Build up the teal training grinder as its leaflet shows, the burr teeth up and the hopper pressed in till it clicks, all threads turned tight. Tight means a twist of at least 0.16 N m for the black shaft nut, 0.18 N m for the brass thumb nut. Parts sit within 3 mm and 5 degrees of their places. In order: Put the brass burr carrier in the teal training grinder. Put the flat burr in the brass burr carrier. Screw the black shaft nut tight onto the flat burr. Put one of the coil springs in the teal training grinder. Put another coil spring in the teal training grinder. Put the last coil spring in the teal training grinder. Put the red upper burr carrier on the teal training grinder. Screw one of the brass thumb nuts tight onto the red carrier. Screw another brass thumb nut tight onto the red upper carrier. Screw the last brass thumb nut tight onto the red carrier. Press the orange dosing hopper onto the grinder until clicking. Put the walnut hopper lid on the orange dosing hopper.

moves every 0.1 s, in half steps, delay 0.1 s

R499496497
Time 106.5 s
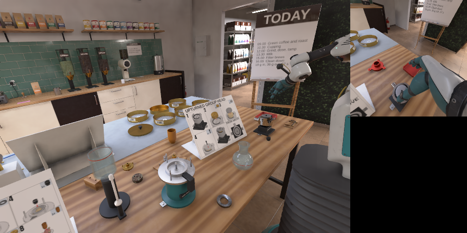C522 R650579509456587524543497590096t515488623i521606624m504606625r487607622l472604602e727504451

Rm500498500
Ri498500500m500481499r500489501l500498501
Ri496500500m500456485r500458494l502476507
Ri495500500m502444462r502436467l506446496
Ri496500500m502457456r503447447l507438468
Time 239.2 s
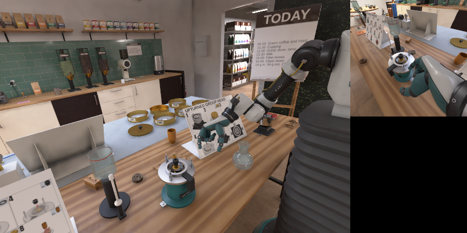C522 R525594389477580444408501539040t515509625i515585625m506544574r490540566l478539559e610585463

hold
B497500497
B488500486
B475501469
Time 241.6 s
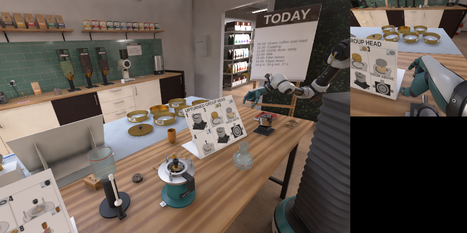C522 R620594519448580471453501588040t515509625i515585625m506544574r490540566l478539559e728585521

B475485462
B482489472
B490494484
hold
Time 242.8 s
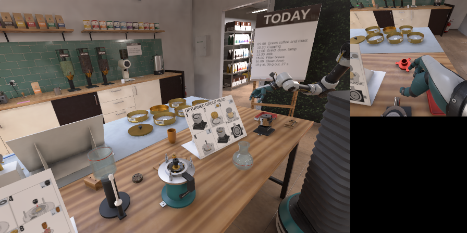C522 R636597539445580475460501591040t515509625i515585625m506544574r490540566l478539559e750582531

R449544571499488502500
R447546574501488503500
R447546574501488503500
R448546573501488503500
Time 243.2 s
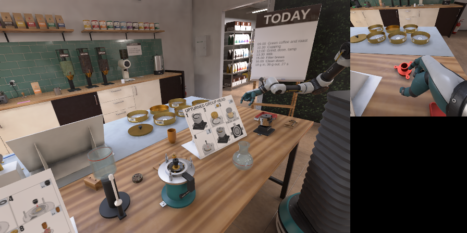C522 R626607554447579470452501588040t515509625i515585625m506544574r490540566l478539559e745578537

R445546574501488503500
R448546573502488501500
R451542565500490500500
R458536551500492500500
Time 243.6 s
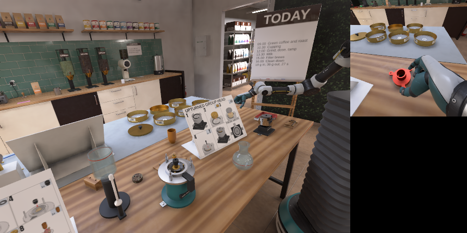C522 R614618571450579465443501582040t515509625i515585625m506544574r490540566l478539559e727579536

R468530524
R478524503502498501500
R488516493
R493506495
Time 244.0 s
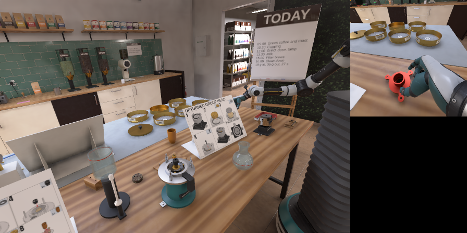C522 R609624574451579463441501581040t515509625i515585625m506544574r490540566l478539559e718579533

R498500495
R499500496
hold
hold
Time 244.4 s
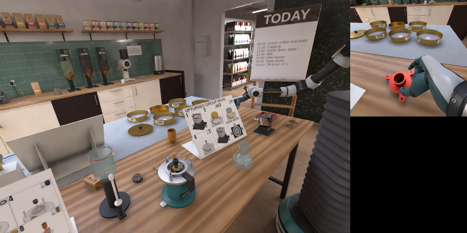C522 R608625574450579464441500581040t515509625i515585625m506544574r490540566l478539559e718580532

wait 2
R503496499
R504494499
hold
R503494499
hold
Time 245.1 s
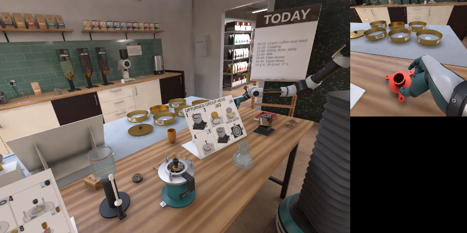C522 R608625574450579464441500581040t515509625i515585625m506544574r490540566l478539559e718579532

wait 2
R490510492
R478524485
R471534481
R473534481502500501500
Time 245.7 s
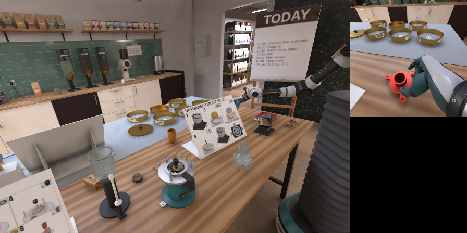C522 R606627573450579464441500581040t515509625i515585625m506544574r490540566l478539559e715580530

R478528484
R485518488
R495508492
R499502496
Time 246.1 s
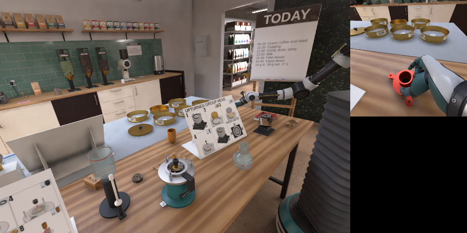C522 R601634571450579464441500581040t515509625i515585625m506544574r490540566l478539559e707581525

hold
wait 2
Rt500504500i500495500
hold
Ri500495500
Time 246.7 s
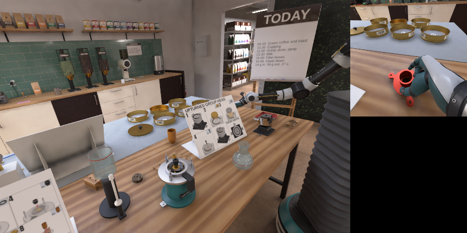C522 R601635570450579464441500581039t515510625i515584625m506544574r490540566l478539559e707581525

Rt500503500i500495500
Rt500503500i500495500
Rt500503500i500495500
Rt500504500i499500500
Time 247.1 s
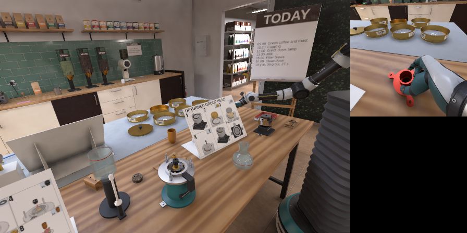C522 R601635570450579464441500581032t515514625i515577625m506544574r490540566l478539559e707581525

Rt500504500i500501500
Rt500504500
Rt500504499i501494499
Rt501512498i501486498m500500497r500500498l501500498
Rt501520496i502478496r500500497
R501482496t501521495i502478495m500500497l501500497
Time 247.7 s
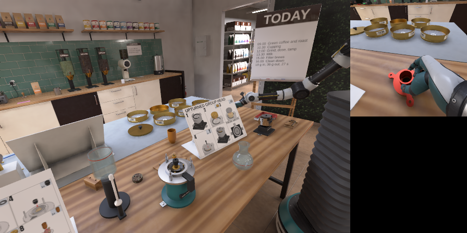C522 R601635570450579464441500581027t515518624i515575625m506544572r490540564l479539558e707581525

R501458496t502522495i503478495m501500497r500500497
R502430494t503523495m501500497r500500497l501500498
R507406494m500500497l500500498
R510394491499502502500m500500497r500500497l500500498
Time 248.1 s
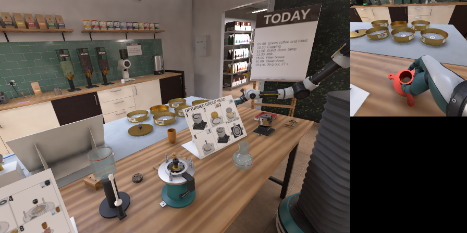C522 R601626570450579464441500581026t514519624i516575625m507544569r490540562l479539556e710581526

R510388489
R510390489500504500500m500500497r500501497l500501498
R510390489500504500500
R510390489500504500500m500500497r500501498l500501498
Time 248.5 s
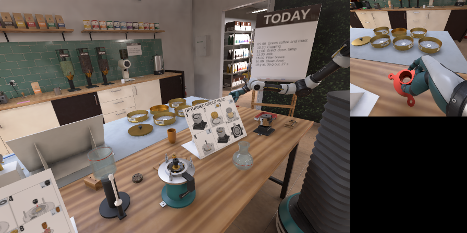C522 R603602568449579466444499583026t514519624i516575625m506544565r490541558l479540553e717578534

R513390488500504500500
R515390488500504500500t504523495m500501498r499501498l500501498
R517390487500506500500
R519392488500506500500
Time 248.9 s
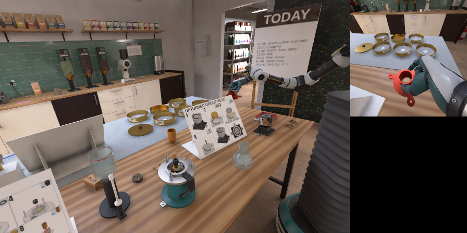C522 R606580566448579468447499585026t514519624i516575625m506545563r490542556l478541551e719571542

R519396488500508500500r500502499
R519404490500506500500
R517416489500506500500
R514440492
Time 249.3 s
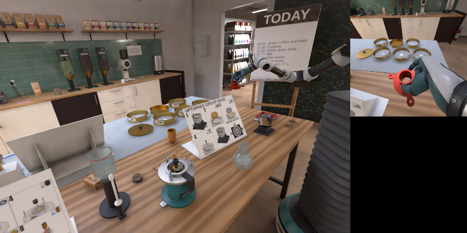C522 R609564565446579471451499587026t515519624i516575625m506545563r490543555l478542551e719565547

R507468494
hold
hold
hold
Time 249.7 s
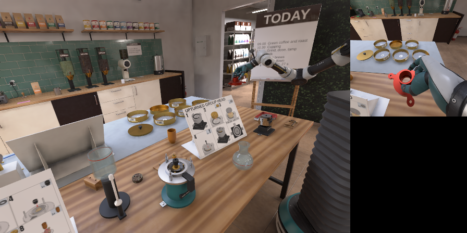C522 R610558564446579471452500588026t515519624i516575625m506545563r490543555l478542551e718562549

B501500501
B505503508
Rt504522495i501478495 B514510520
R496496494500500500500 B524517535
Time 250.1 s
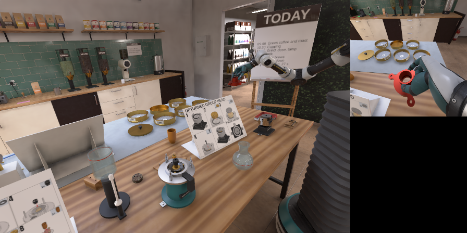C522 R608558562446579470451500587026t515519624i516575625m506545563r490543555l478542551e717562548

B532523549
B537528559
B541531564
B543531565
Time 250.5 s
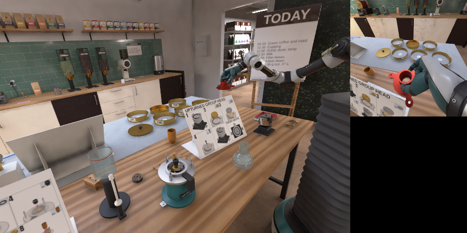C522 R575559532451579462438500579026t516518624i514574625m506545563r490543555l478542551e689563536

B541530563
B536527557
R508492503 B530522547
B523516535
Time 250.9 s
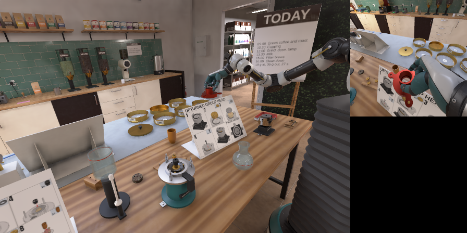C522 R544559491459579455426500567026t516518624i514574625m506545563r490543555l478542551e655562516

Rt501523495i504479495 B513509519
B506503509
B507500510
B515500519
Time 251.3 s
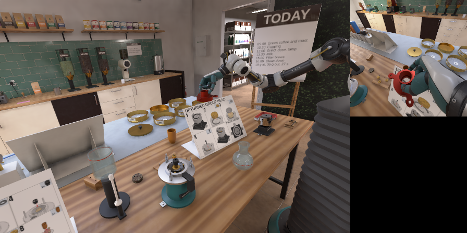C522 R536558478461579452422500563026t515519624i515575625m506545563r490543555l478542551e644561507

B525500530
B534501539
B540503547
B544504553
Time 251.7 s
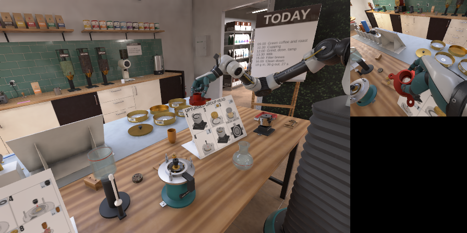C522 R517558455467579448416500553026t515519624i515575625m506545563r490543555l478542551e618563492

B545503555
B546503555
B545503554
B542503551
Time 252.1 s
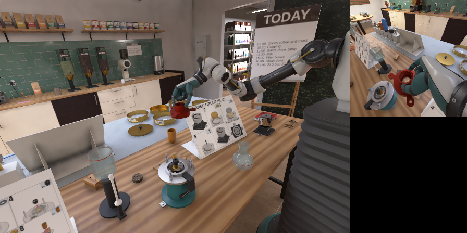C522 R494558417475579444408500539026t515519624i515575625m506545563r490543555l478542551e589562472

B536502544
B529502535
B522501526
B513501516
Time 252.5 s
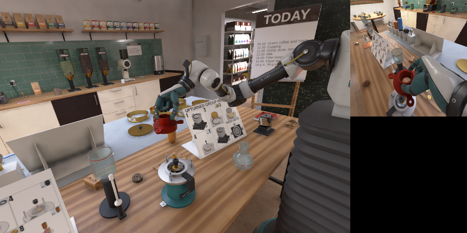C522 R483559391481579441405500530026t515519624i515575625m506545563r490543555l478542551e574562458

hold
hold
hold
hold
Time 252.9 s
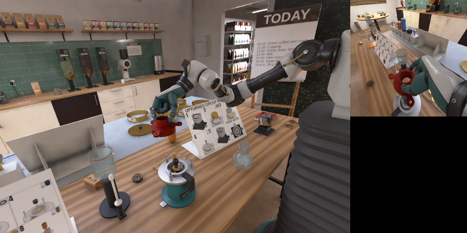C522 R482558387482579441404499528026t515519624i515575625m506545563r490543555l478542551e569561454

hold
hold
hold
hold
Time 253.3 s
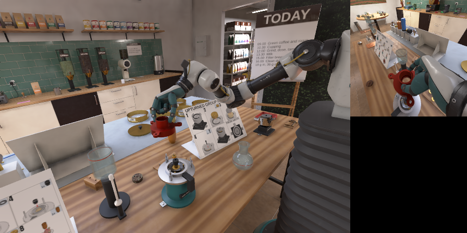C522 R482559387482579441404500528026t515519624i515575625m506545563r490543555l478542551e569562453

hold
R511514498
R518536496
R526558493500502500500
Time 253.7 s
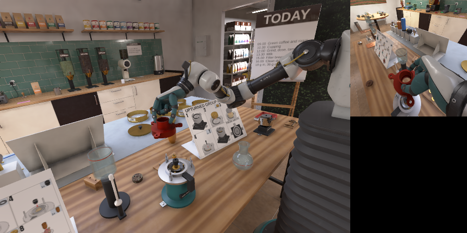C522 R483562387482579441404500528026t515519624i515575625m506545563r490543555l478542551e571564454

R531570492
R535578492500502500500
R532576493500502500500
R528572493
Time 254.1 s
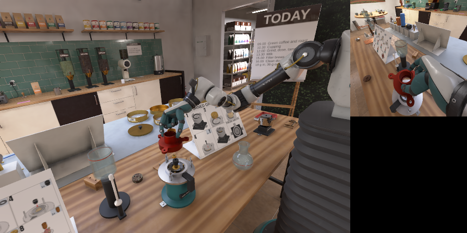C522 R488576385481579441404500530026t515519624i515575625m506545563r490543555l478542551e577569455

R519562494
R510546497t504522495
R504532499
R503516499
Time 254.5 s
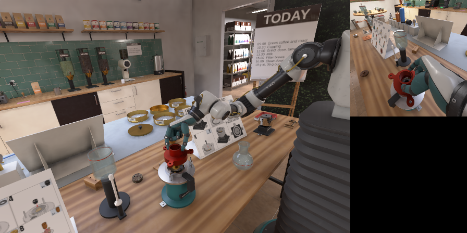C522 R491589385481579441405500530026t515519624i515575625m506545563r490543555l478542551e585577454

R503508499
R503500499
R503498499
hold
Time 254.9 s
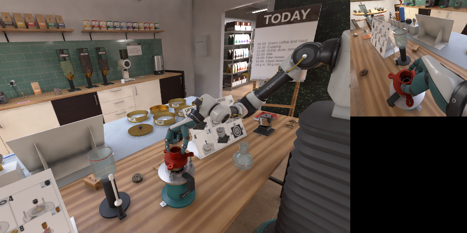C522 R491591385481579441405500530026t516518624i515574625m506545563r490543555l478542551e586578453

hold
hold
hold
hold
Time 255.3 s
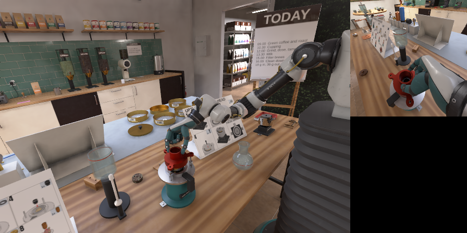C522 R491591385481579441405500530026t516519624i515574625m506545563r490543555l478542551e586578453

R500498500
R498502499500502500500
R498506499
R501506498
R503506499
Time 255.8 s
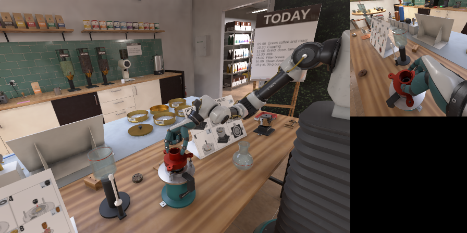C522 R491593385481579441405500531026t516518624i515574625m506545563r490543555l478542551e586579452

R504506499
R504506499
R503506499
R501506498
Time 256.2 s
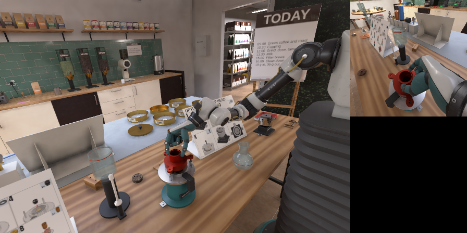C522 R491595385481579441405500531026t516519624i515575625m506545563r490543555l478542551e588580451

R503506499
R503506499
R503506499
R503506499
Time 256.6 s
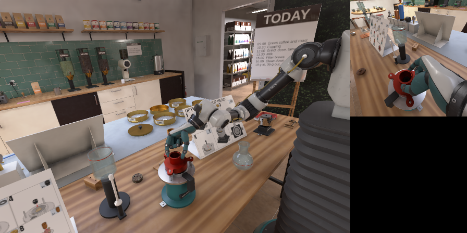C522 R491598385481579442405500531026t516519624i515575625m506545563r490543555l478542551e589581450

R503504499
R503502499
hold
hold
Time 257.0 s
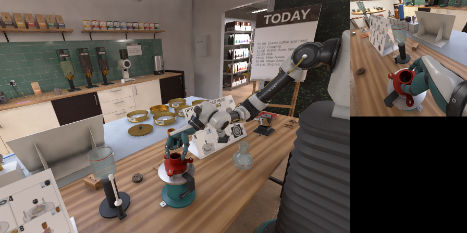C522 R491599385481579441405500531026t516519624i516575625m506545563r490543555l478542551e589581450

R501496498500500500500t501522495
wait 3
R501498498t501514498i501487498
R501500498t500502500i500498500
R501502498t500498500i500502500
Rt500496500i500504500
Rt500493500i500507500m500499502r500499501l500499501
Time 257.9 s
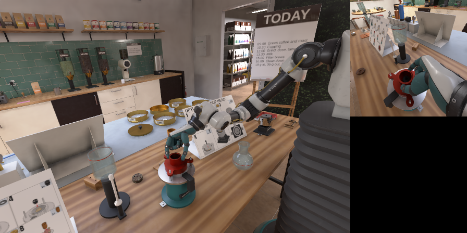C522 R491599385481579441405500531030t515516625i515577626m506545563r490543555l478542551e589581450

Rt500493500i500507500m500499506r500499502
Rt500496500i500504500m500498507r500498506l500499504
Rt500499500i500501500m500499507r500499504l501499504
Rt500501500m500500506r500498507l501499506
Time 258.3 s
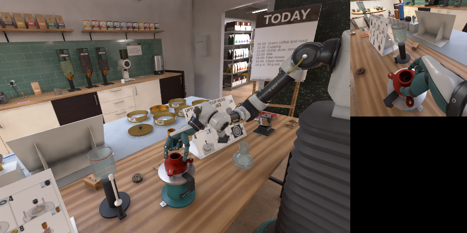C522 R491599385481579441405500531038t515510625i515583626m506543569r490541559l478540553e589581450

R503496499r500499505
R505488504r500499505l500499504
R509470516m500500501r500500502l500500502
R511452528r500500501
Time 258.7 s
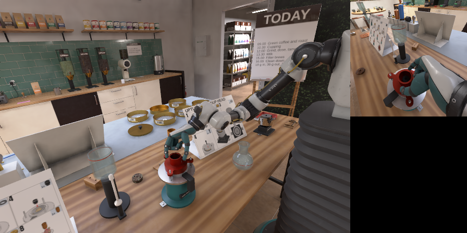C522 R491598385481579441405500531037t515511625i515583626m506543573r490540565l478539559e589581451

R513444535m500500501
R511452528
R508470514
hold
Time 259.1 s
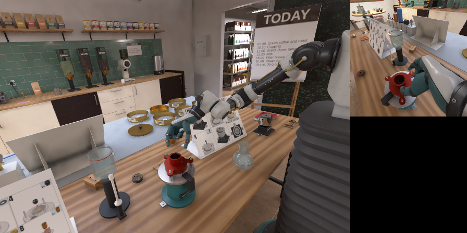C522 R493588392481579441405499531037t515511625i515583626m506543574r490540566l478539559e585567467

hold
hold
hold
hold
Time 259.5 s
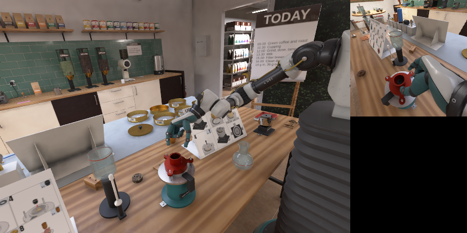C522 R493588392481579441405500531037t515511625i515583626m506543574r490540566l478539559e585567467

hold
R501498498
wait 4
Rt500496501i501505501m499500508
Rt500488501i504514501m499508528
Rt500481499i505519499m499535546
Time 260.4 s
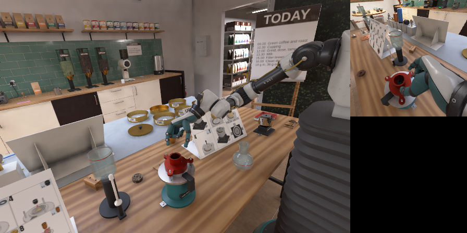C522 R493588392481579441405500531041t515509625i516586626m506543579r490540566l478539559e585567467

Rt500481497i504516498m501557541
Ri502510498m501548524
Ri504505499m500530505
Rt500498500m500514500
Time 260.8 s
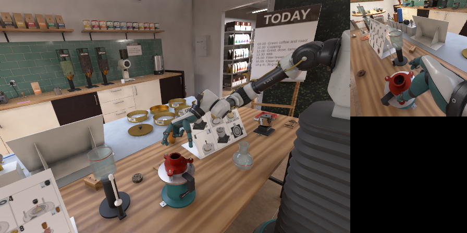C522 R493588392481579441405500531096t515489623i521605624m506596626r490540566l478539559e585567467

hold
R500498500503498499500t500511502i501495501m500494500
R495496513507494498500t500517501i500485501m500489499
R487494529514488497500t500515501m500489500
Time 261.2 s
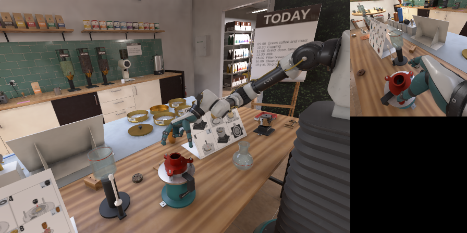C522 R493588392482579442404500530094t515493624i524603625m506601626r490540566l478539559e585567467

R481506540521484495500t500511500i500489500m500488500
R475522544525480494500t500513500i500489500m500488500
R477534545527478497500t500514500i500488500m500488500
R483542547529478498500t500512500i500489500m500488500
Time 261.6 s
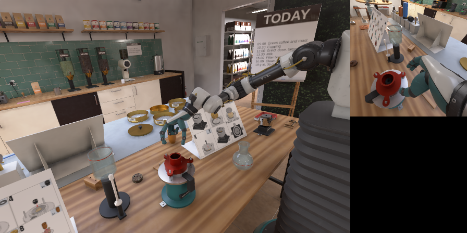C522 R488593402492589455401499515056t515513625i524583626m506584625r490540566l478539559e580558471

R489552553529478498500t500510500i500488500m500488500
R494558557529476498500t500501500i500496500m500495500
R496560558528476500500t500507499i500495500m500496499r500500499
R495558554528478500500t500502500i500495500m500496500r500500501
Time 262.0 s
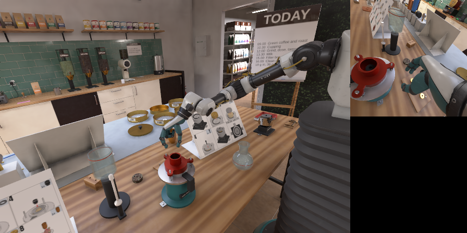C522 R486604413499596471400499501039t515520625i524574626m506574625r490540566l478539559e581558471

R494558547527478501500t500503500i500495500
R492556540527478501500t500506499i500496499m500497499r499500500
R490556534528478504500t501520495i499490498m500491497r500500497l501500498
R489554530526480505500t500505499i500497499m500497499r500500499l501500500
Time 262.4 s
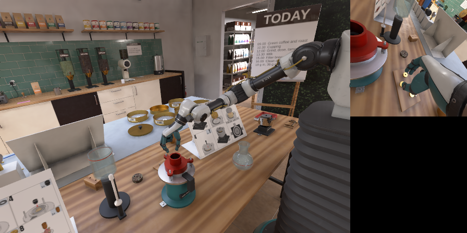C522 R485616424502599489401500485029t515526624i524569625m506570625r490540566l478539559e582563468

R493546519518486504500t501508498i499495499m500495499r500501498l500500498
R497532508t499489503i501506501m500504502r500500502l500500502
R502520501504498501500l500500501
R503510499
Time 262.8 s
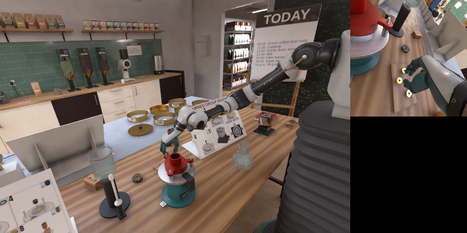C522 R483625428500600500403500476020t515531623i523566625m506566624r490540565l479539559e582569462

R502502501
R502500501
R503498499
hold
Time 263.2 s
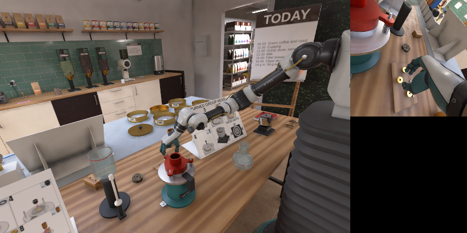C522 R483627428500600500403500476029t515525625i524569625m506569625r490540566l479539559e583570461

hold
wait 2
R502516501
R502534501
R502544501
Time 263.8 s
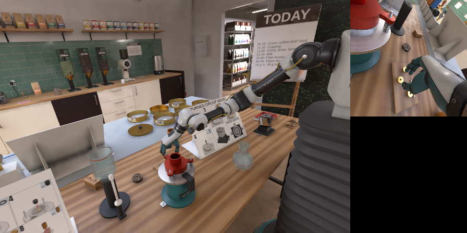C522 R483629428500600500403500476030t515525625i524570625m506569625r490540566l479539559e583571460

R500542500500500500500
R501534498
R503524499
R503510499
